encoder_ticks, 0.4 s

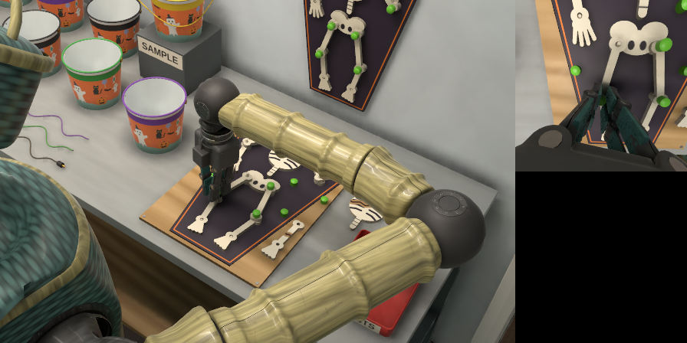R joints 95 19 85 115 93 85 -80, 566 120 46, 0 0 -100, -8 -100 0, 11. Torso joints 512. Camera -102 -589 1057, 53 48 -70, 70 -71 5
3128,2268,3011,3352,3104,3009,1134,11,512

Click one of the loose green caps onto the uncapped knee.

3121,2267,3002,3350,3094,3002,1133,0,512
